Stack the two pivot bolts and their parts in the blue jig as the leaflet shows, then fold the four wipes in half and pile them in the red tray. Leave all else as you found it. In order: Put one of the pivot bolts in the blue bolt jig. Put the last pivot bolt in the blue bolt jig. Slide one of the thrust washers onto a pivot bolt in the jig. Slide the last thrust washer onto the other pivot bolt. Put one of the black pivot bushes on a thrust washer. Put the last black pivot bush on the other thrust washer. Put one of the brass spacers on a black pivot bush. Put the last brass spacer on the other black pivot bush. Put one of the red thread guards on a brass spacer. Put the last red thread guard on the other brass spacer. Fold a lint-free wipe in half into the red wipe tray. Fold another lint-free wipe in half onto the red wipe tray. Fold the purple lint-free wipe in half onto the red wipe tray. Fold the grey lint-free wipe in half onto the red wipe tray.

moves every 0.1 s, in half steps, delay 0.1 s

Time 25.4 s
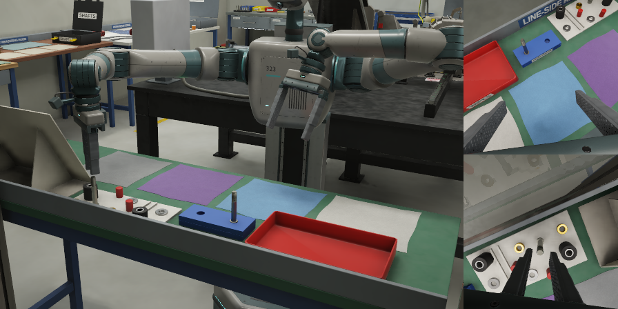C520 R406631578500600500448500585032e405571663 L539607594465589471437500577128e642544585

R503506500
R503518500
R503532500
R503544500500502500500
R501550501
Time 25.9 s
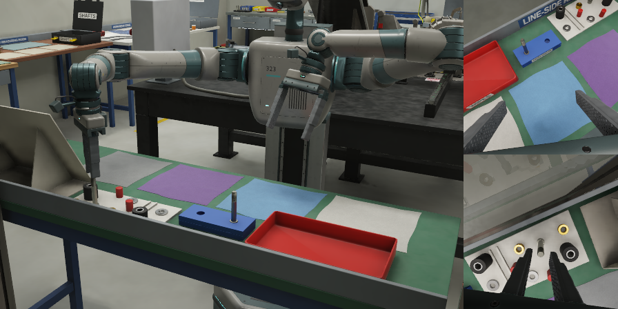C520 R406634577500600500448500585032e405572663 L539607594465589471437500577128e642544585

R501550501
R501544501
R501538501
R501524501
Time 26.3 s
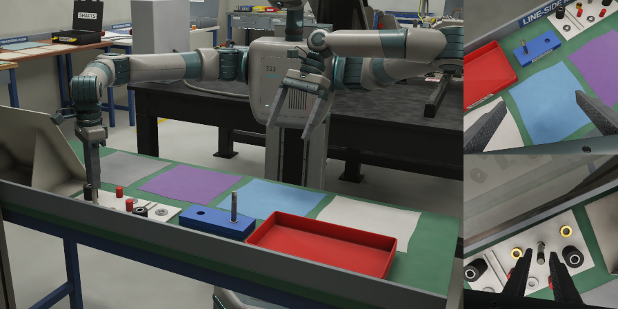C520 R406642577500600500449500586032e405576663 L539607594465589471437500577128e642544585

hold
hold
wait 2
R501498501500500500493
hold
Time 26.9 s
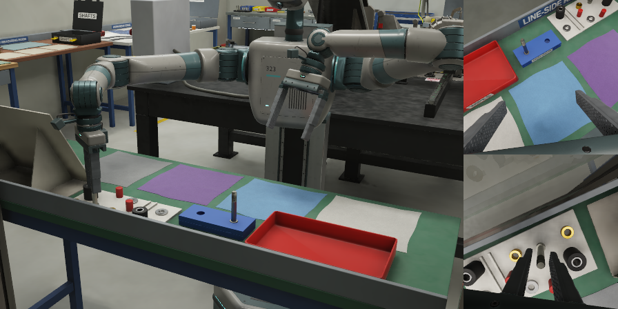C520 R406644577500600500449500586032e405577663 L539607594465589471437500577128e642544585

hold
R503498503500500500493
hold
R503496503500500500493
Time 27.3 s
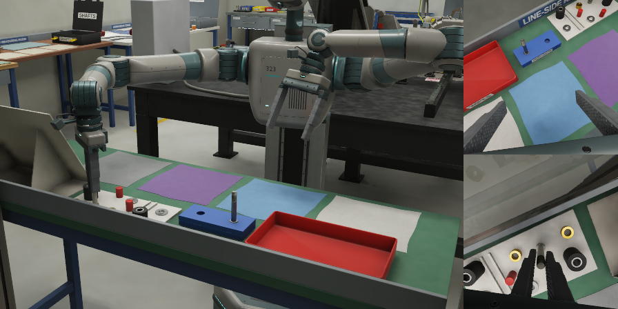C520 R406644577500600500449500586018e405577663 L539607594465589471437500577128e642544585

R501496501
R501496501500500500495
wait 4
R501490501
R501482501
